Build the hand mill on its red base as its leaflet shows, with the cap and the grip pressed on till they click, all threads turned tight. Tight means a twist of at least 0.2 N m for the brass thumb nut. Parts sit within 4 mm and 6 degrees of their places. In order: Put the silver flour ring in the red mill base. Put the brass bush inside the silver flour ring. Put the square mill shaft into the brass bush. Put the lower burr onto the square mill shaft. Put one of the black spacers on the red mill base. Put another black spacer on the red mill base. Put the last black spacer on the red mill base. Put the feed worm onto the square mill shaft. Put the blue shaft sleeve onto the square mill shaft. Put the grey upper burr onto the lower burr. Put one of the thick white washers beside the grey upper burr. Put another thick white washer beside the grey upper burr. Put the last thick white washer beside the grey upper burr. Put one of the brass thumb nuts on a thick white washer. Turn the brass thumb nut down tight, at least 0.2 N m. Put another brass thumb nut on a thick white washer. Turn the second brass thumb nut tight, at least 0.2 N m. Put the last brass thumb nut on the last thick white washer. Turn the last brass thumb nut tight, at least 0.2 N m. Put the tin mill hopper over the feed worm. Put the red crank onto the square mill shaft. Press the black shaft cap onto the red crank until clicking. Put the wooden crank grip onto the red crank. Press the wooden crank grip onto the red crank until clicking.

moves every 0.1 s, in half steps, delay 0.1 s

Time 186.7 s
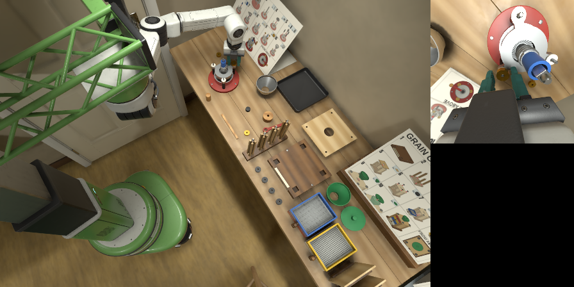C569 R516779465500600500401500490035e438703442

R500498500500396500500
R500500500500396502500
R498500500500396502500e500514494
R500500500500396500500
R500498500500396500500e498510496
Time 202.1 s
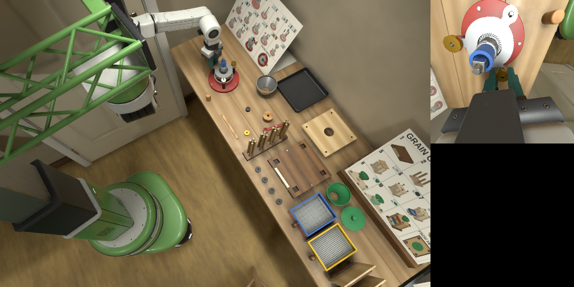C569 R491779465500600500419500441024e415698440

R500500500500608500500e506484506
R500500500500608502500
R500500500500608502500
R500500500500608500500e508486506
R500500500500608500511
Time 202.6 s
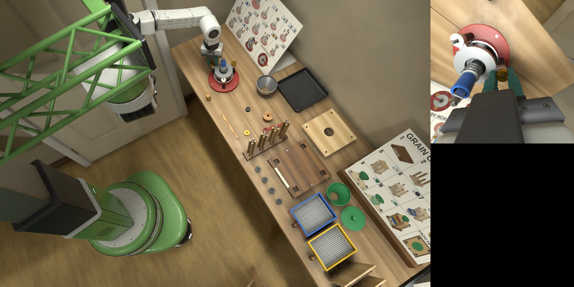C569 R491779465500600500411500545024e416694441

R500500500500608500500
R500500500500592500500
R500500500500518500500e504496502
R500500500500436500500
R500500500500396500500
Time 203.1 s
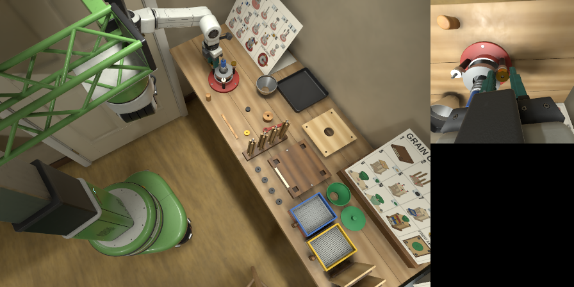C569 R491779465500600500419500558035e416693442

R500500500500388500500e500510498
R500500500500388500500
R500500500500388500500
R500500498500388500500e498514496
R500498500500390500500
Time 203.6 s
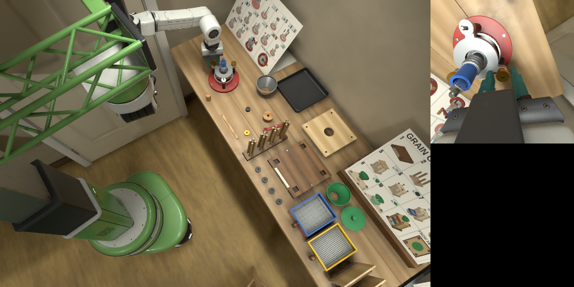C569 R491779465500600500408500460035e415697441

R500498500500390500500
R500500500500388500500e498514496
R500500498500388500500
R500500498500388502500
R500500500500388502500e500516494
